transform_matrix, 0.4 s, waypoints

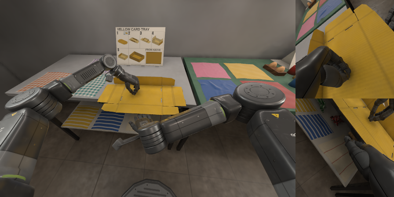R 370 69 796, 0 0 -100, 92 39 0, 29, tips 56 103 74, 26 141 100, 5 154 102, -18 145 97, -40 123 85. L 606 152 857, 0 -1 -100, -20 98 -1, 0, tips 14 -42 123, 21 -50 125, 4 -49 124, -12 -51 122, -27 -53 109. Base. Head 6 36. Camera 158 10 1267, 70 9 -71, 10 -99 -2
right matrix: -0.394 0.919 -0.002 0.370 0.919 0.394 -0.002 0.069 -0.001 -0.003 -1.000 0.796; gripper: 0.029; thumb: 0.056 0.103 0.074; index: 0.026 0.141 0.100; middle: 0.005 0.154 0.102; ring: -0.018 0.145 0.097; little: -0.040 0.123 0.085
left matrix: -0.981 -0.195 0.005 0.606 -0.195 0.981 -0.009 0.152 -0.003 -0.009 -1.000 0.857; gripper: 0.000; thumb: 0.014 -0.042 0.123; index: 0.021 -0.050 0.125; middle: 0.004 -0.049 0.124; ring: -0.012 -0.051 0.122; little: -0.027 -0.053 0.109
base: 0.000 0.000 0.000
head: 0.106 0.627

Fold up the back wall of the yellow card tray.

right matrix: -0.393 0.919 -0.004 0.377 0.919 0.393 -0.001 0.069 0.001 -0.004 -1.000 0.802; index: 0.027 0.143 0.097; ring: -0.018 0.144 0.098; little: -0.039 0.123 0.085
left matrix: -0.981 -0.195 -0.001 0.606 -0.195 0.981 -0.003 0.153 0.002 -0.003 -1.000 0.842; thumb: 0.016 -0.053 0.119; index: 0.020 -0.043 0.122; middle: 0.004 -0.048 0.124; ring: -0.012 -0.052 0.122; little: -0.027 -0.052 0.109
